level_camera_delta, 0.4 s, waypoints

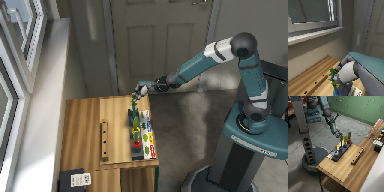R -49 1109 1035, -60 71 -37, -46 7 89, 0, tips 15 40 124, 16 52 126, 6 44 66. Base. Camera 1358, 0 72 69, 100 0 0

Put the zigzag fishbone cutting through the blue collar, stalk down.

R500481499t501508497i501492497m500500500 B500500500
